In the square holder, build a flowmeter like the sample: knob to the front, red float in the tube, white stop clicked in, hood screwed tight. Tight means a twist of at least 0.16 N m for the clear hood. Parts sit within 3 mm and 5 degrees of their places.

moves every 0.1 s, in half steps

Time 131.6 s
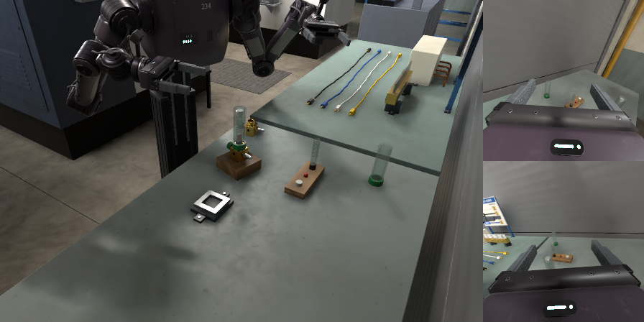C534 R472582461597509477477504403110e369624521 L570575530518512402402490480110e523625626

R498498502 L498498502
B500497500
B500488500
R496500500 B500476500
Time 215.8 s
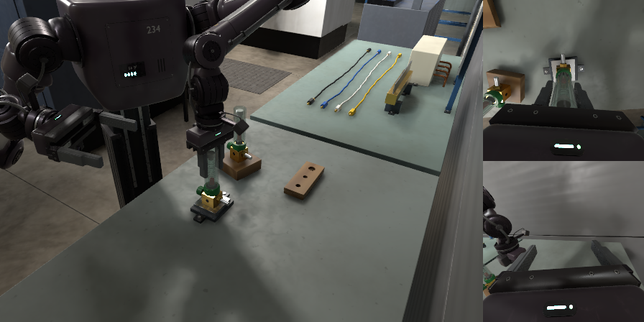C534 R445582384597509477476505403110e343624444 L482628427500600500442500418042e528529477

L500500502500392500500
L500500504500392500500
L500498502498392500500e508518498
L500498502498392500500e498496500
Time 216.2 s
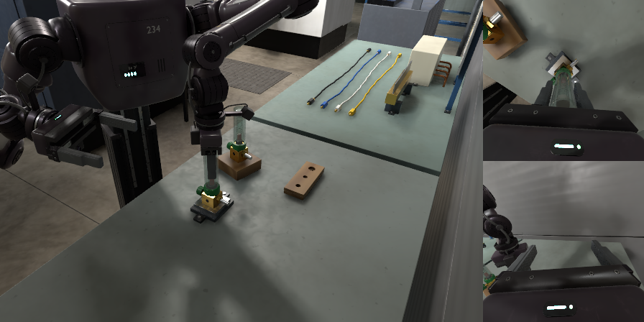C534 R445582384597509477476505403110e343624444 L482628426500600500522500402042e530533477

L500500504500392500500e496496498
L500500504500392500500e500504498
L500498502500392500500e498498498
L500498502500392500500e500502498
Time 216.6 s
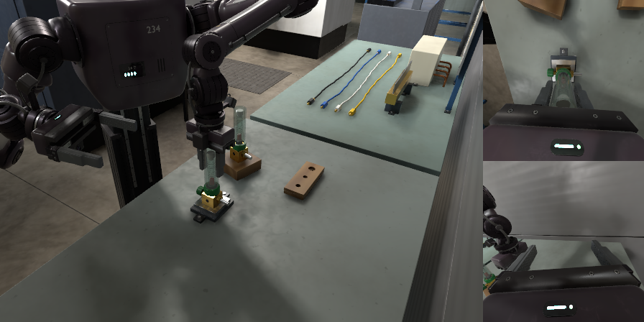C534 R445582384597509477476505403110e343624444 L482628427500600500587500451042e530532477

L500498502500400500500
L502500504500438500500
L502500504500478500500
hold
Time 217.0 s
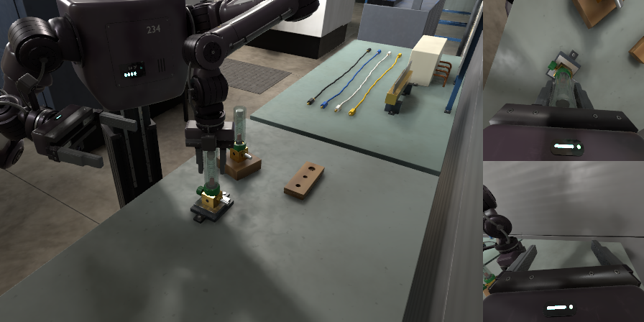C534 R445583384597509477476505403110e343624444 L482628427501600500600500497042e531535477

L500498502500500500484
hold
hold
L500500504
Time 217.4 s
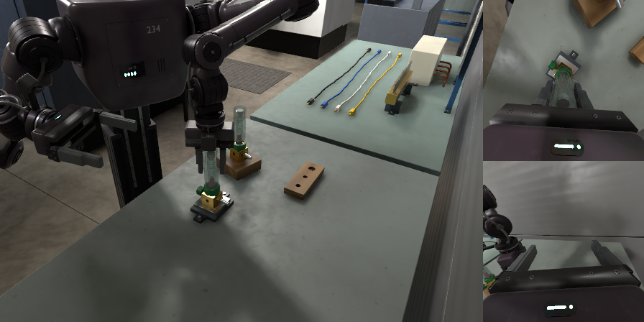C534 R445582384597509477476505403110e342624444 L482628426501600500600500497038e530535476

hold
hold
hold
hold
L502500504500546500500e494486500
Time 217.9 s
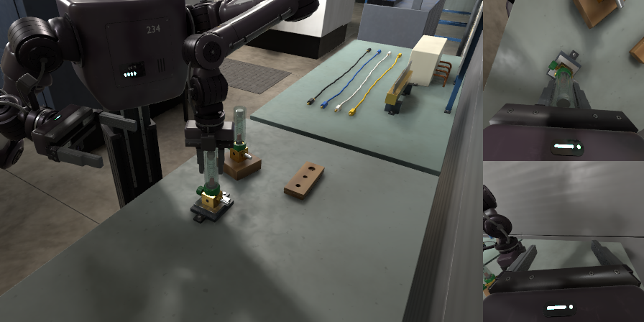C534 R445582384597509477476505403110e342624444 L482628427500600500600500493035e531535477

L502500504500594500500
L500500504500608500500
L502500504500608500500e486478500
L502500504500608500500
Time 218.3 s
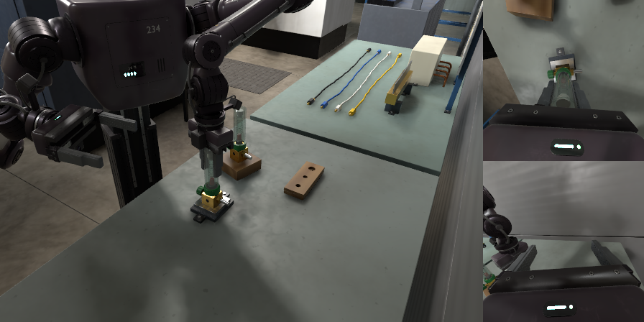C534 R445583384597509477476505403110e343624444 L482628427500600500562500422035e529530477

L502500504500608500500
L502500502500608500500e484476498
L502500502500608500500
L500500504500610498500
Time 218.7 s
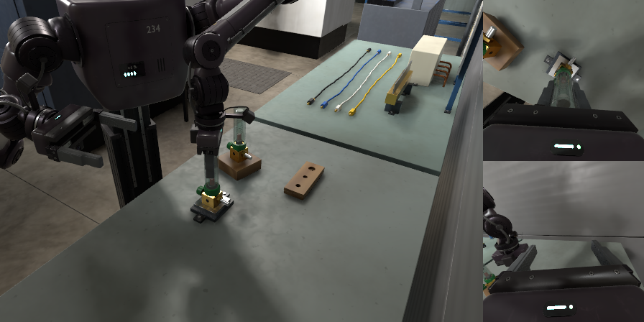C534 R445582384597509477476504403110e343624444 L482628427500600500484500401035e526525477

L500500504500610498500e480476497
L502500504500608500500
L502500502500608500500e480476499
L502500502500608500500
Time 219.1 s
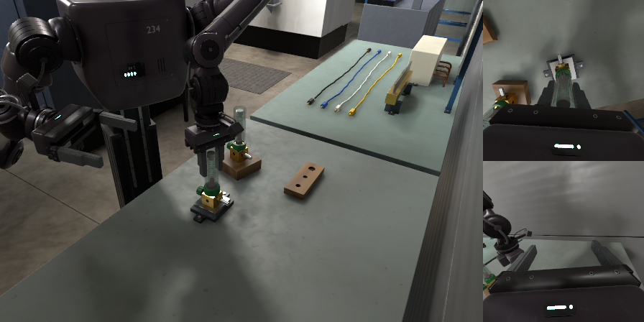C534 R445582384597509477476505403110e343624444 L482628427500600500416500446035e522520478

L502500502500608500500
L502500502500608498500e474476497
L502502502500608498500
L502502502500608498500
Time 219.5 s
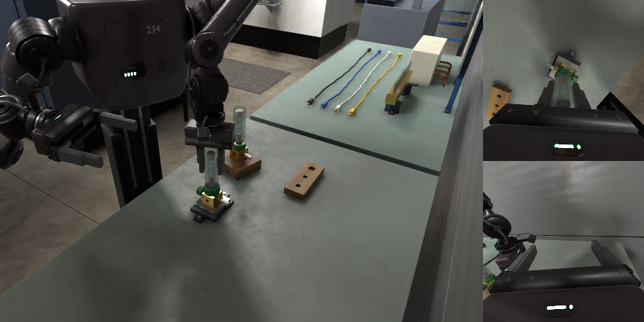C534 R445582384597509477476505403110e343624444 L482628427500600500403500526035e517515478

L502502502500608500500e470476497
L502502502500608500500e484488498
L500502502500610498500
L502502502500610500500e500502496
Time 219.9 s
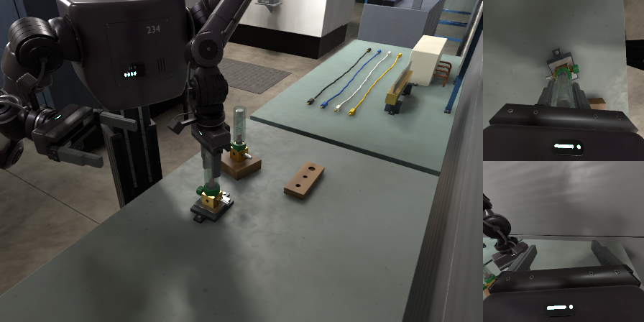C534 R445582384597509477476505403110e343624444 L482628427500600500455500589035e513511478

L502502502500608500500
L500502502500608500500e500504496
L500502502500602500510
L500502502500562500506
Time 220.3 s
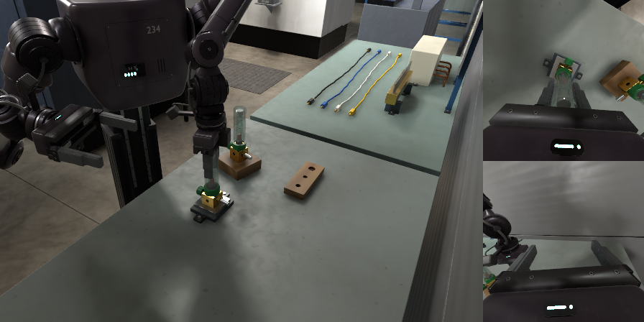C534 R445582384597509477476505403110e343624444 L482628427500600500529500596035e513511478

hold
hold
L500500504500500500500
hold
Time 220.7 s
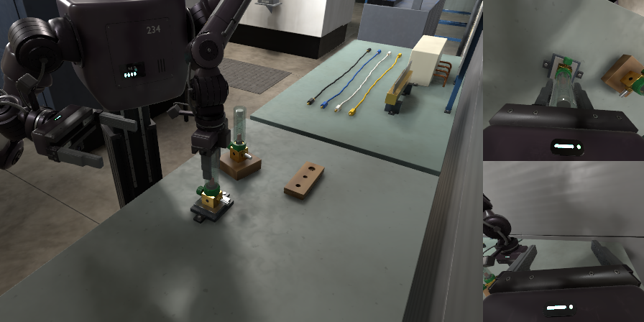C534 R445583384597509477476505403110e343624444 L482629427500600500533500594041e512510478

L500498502500492500500
L500498502500454500500
L500500502498414500500
L502500504498398500500
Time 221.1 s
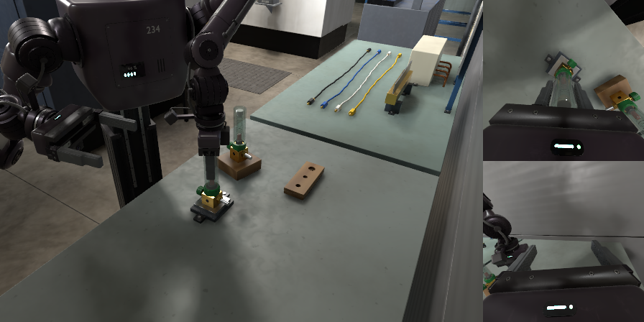C534 R445582384597509477476505403110e343624444 L482629427500600500489500599041e515513478

L502498504500396500500
L500498502500394500500
L500500502500394500500
L500500504500394498500e516522494
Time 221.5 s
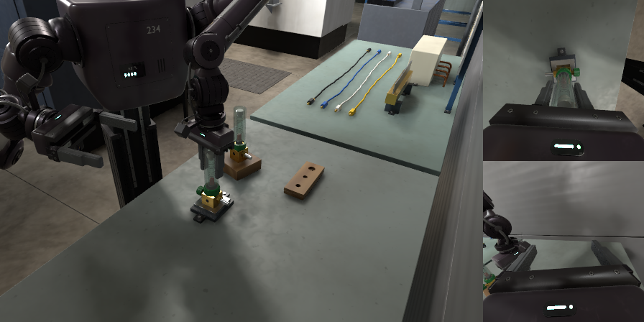C534 R445582384597509477476505403110e342624444 L482629427500600500420500560041e521519478

L500498504500394498500
L500498502500394500500
L502500502500394500500e518524498
L502500502500394500500
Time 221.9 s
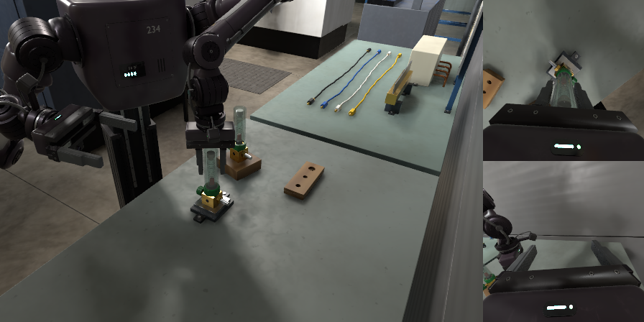C534 R445582384597509477476505403110e342624444 L482628427500600501402500483041e525524477

L500498504500394500500
L498500504500394500500e512520498
L500500502498394498500
L500498502500394498500
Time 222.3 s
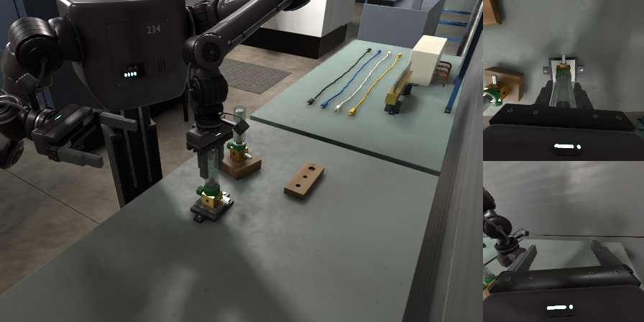C534 R445582384597509477476505403110e342624444 L482628427501600500445500416041e528529477

L500498504500394500500
L500500504500396500500e510518498
L500500502500396500500
L502498502500394500500e500506498
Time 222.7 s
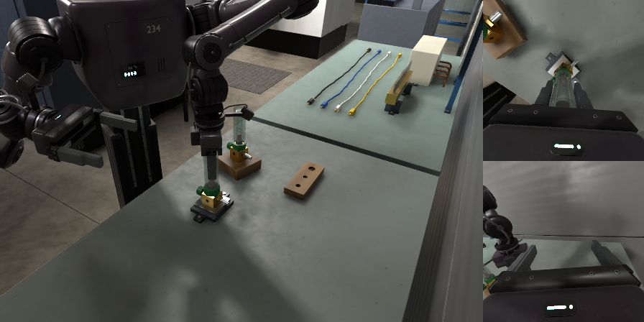C534 R445582384597509477476505403110e343624445 L482628427500600500523500403041e530533476

L500500504500394500500e498496500
L500498502498394500500
L500498502498394500500e498498500
L502500504500394500500e496494500
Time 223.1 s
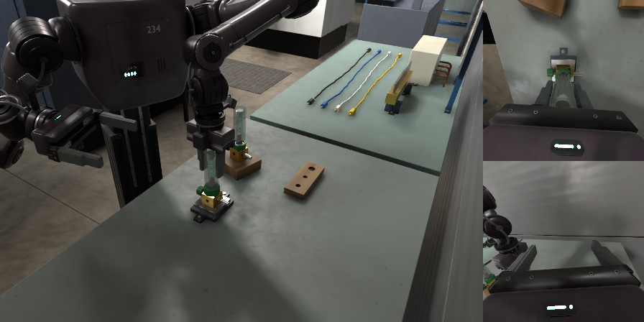C534 R445583384597509477476505403110e342624445 L482628427500600500587500450041e530533477

L500498504500402500500
L500498502500440500500
L502500502500480500500
hold
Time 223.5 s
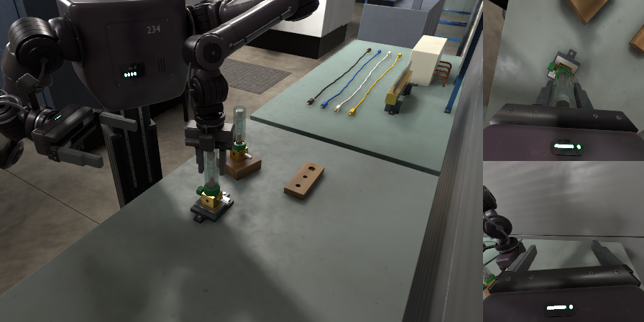C534 R445582384597509477476505403110e343624444 L482628427501600500599500486041e530534477

L500498504500500500485
hold
hold
L500500502
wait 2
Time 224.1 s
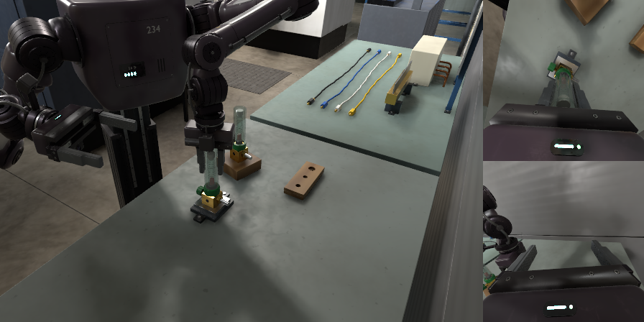C534 R445582384597509477476505403110e342624444 L482628427501600500599499485035e530534476

L500500502500508500500
L500500502500546500500e494488500
L500500502500588500500
L500500502500606500500
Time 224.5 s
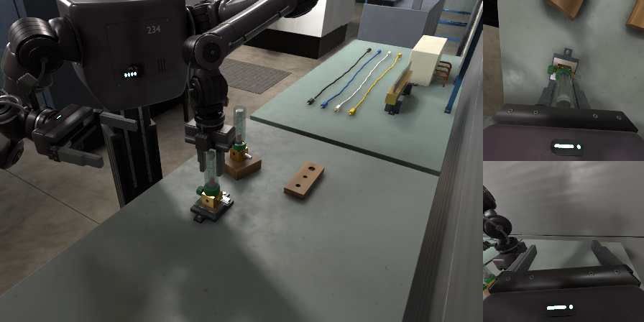C534 R445583384597509477476505403110e343624444 L482628427500600500588500452035e529532477

L500500502500608500500e488478500
L500500502500608500500
L500500504500608500500e486476500
L500500504500608500500
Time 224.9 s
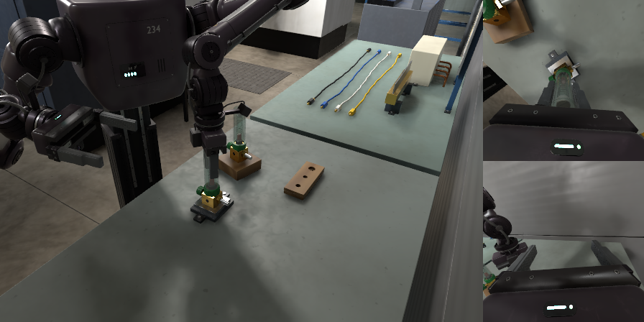C534 R445582384597509477476504403110e343624444 L482628427500600500524500403035e527527477

L502500504500608500500
L502500504500610500500e480478497
L500500504500608500500
L500500504500608500500
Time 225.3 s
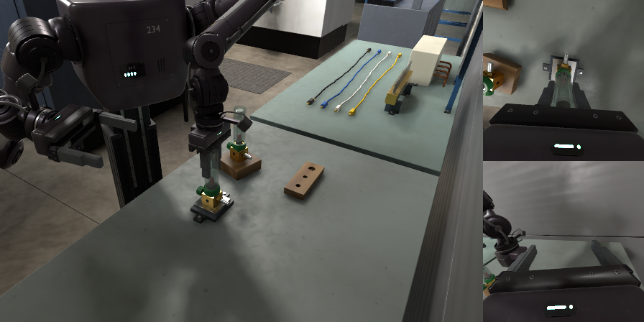C534 R445583384597509477476505403110e343624444 L482628427500600500444500417035e524522478

L502500504500608500500e478476497
L502500504500608500500
L502500504500608498500
L502500504500610498500e472476495
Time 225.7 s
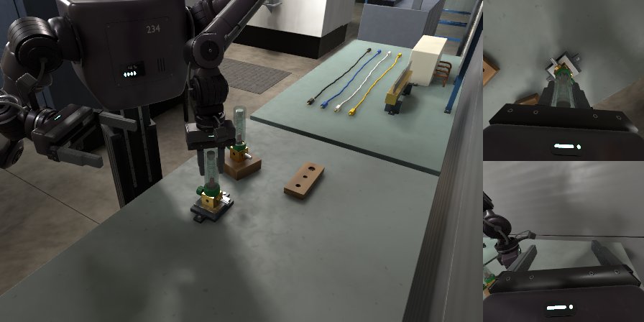C534 R445582384597509477476505403110e343624445 L482629427500600500401500486035e520517478

L502502502500610500500
L502502504500608498500
L502502504500608498500
L502502502500608500500e488494498
